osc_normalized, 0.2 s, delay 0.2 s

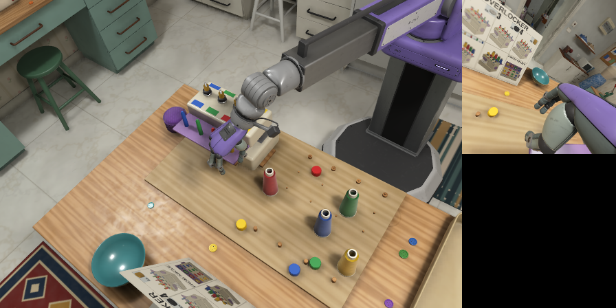R 878 -164 219, -1 -1 -100, 93 -36 -1, 43, tips 15 17 122, 23 76 123, 6 75 123, -9 31 78, -19 32 71. Base. Camera 1230 266 1037, -37 -45 -81, -65 75 -11

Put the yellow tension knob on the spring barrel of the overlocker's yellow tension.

[0.117, 0.121, -0.228, 0.005, -0.002, 0.097, 0.09, 0.000, 0.000, 0.000, 0.000, 0.000, 0.000, 0.000, 0.000, 0.000, 0.001, 0.001, 0.007, 0.000, 0.000, 0.000, 0.000, 0.000, 0.000]
